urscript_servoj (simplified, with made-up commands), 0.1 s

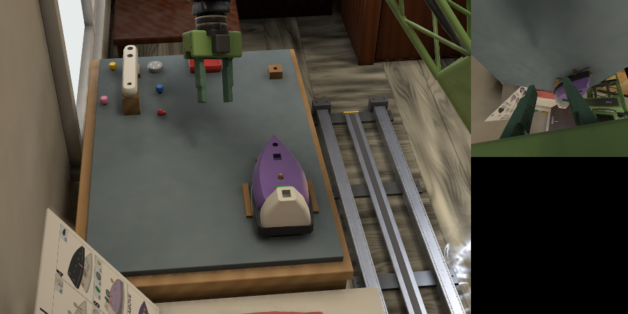R joints 13 44 93 24 77 0, 808 -67 117, -39 50 -77, -49 -82 -29, 48. Torso joints 586. Base. Camera 70 962 1054, 42 -63 -65, -83 -55 0
servoj([0.2191, 0.7711, 1.6185, 0.4261, 1.3374, -0.0053])
rq_move(138)
set_torso([0.586])
set_base([0.000, 0.000, 0.0000])

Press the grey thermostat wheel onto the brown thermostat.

servoj([0.2157, 0.7870, 1.5388, 0.3654, 1.2815, -0.0638])
set_base([0.000, 0.000, -0.0001])
